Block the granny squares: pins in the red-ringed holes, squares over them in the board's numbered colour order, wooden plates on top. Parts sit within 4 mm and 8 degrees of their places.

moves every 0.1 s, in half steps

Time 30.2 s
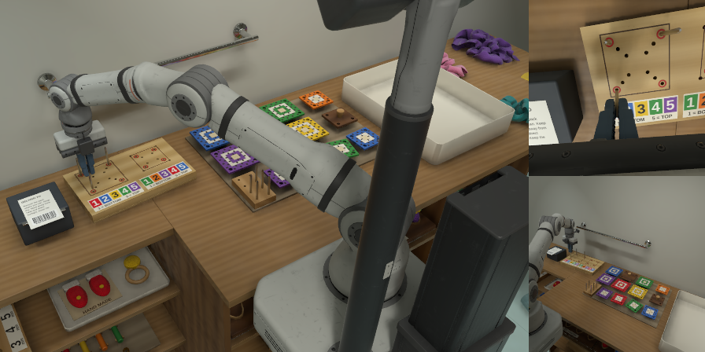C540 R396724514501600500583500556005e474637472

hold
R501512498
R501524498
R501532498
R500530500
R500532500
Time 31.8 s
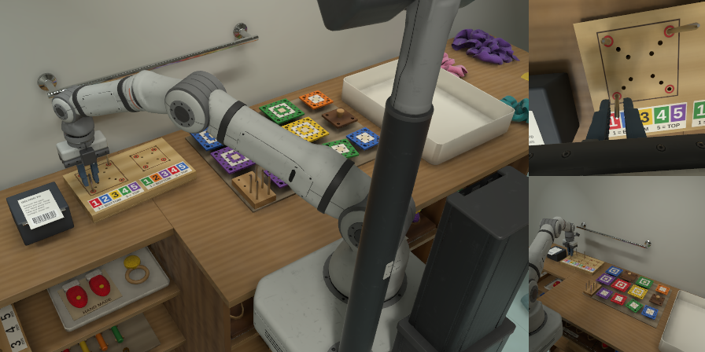C540 R396731514501600499583500556017e473641473

hold
hold
R501482498
R504464500
R517440503
R535432505
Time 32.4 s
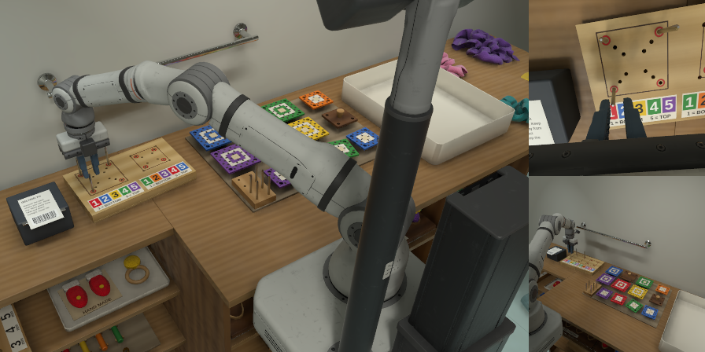C540 R397725514501600499583500556017e474636472

R566450508
R593478513
R607496517
R607498517
R607498514
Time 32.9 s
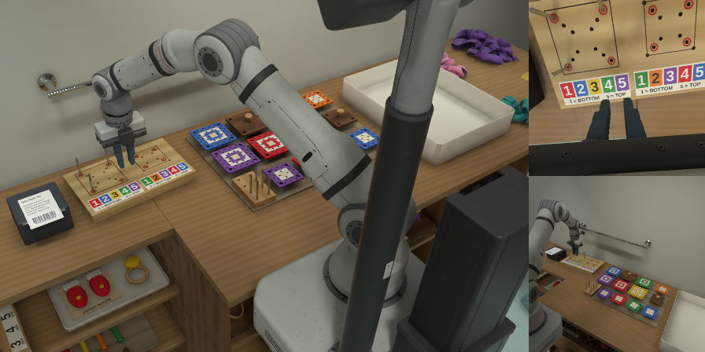C540 R422718518500600499583500556017e488614473

R608498515
R608500515
R607500517
R607500517
R607498517
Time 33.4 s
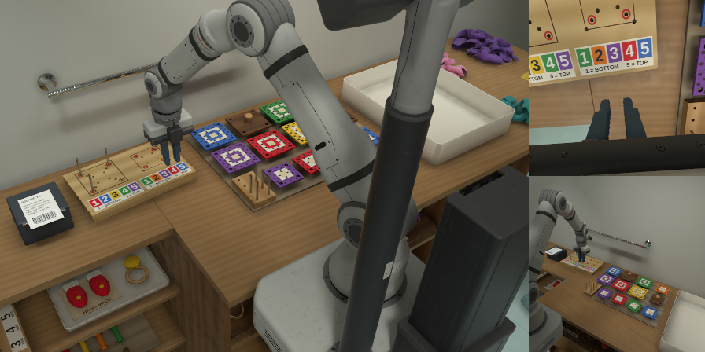C540 R451718521500600499583500556017e503601474

R605498515
R605500515
R608500515
R608500515
R607498517
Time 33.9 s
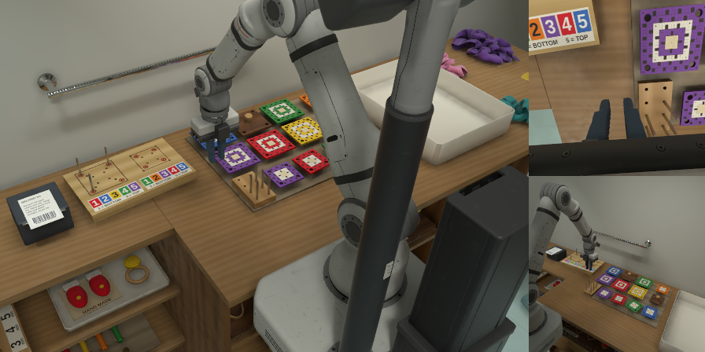C540 R478718525500600499583500556017e517592475

R605500515
R601500515
R592502514
R566510510
R537520504
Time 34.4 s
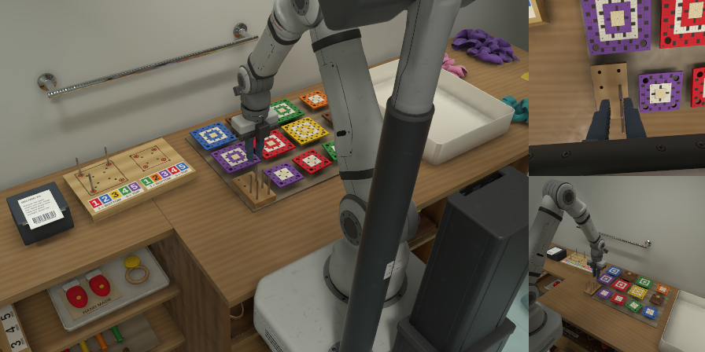C540 R500719528500600499583501556017e529588476

R513516501
hold
R500500500
hold
R500502500
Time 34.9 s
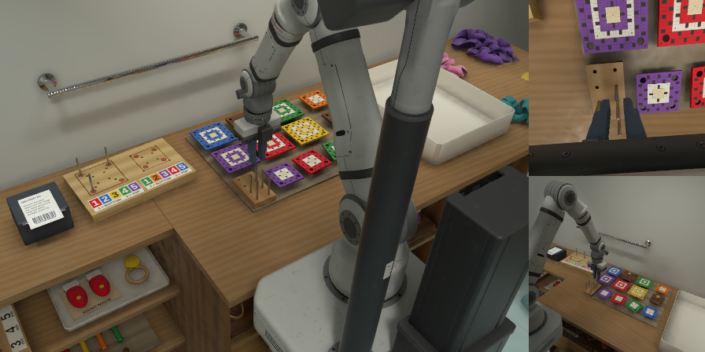C540 R501721528500600499583500556017e529589478

R500510500
R500522500
R499532502
R497538501
R497536501502500501500
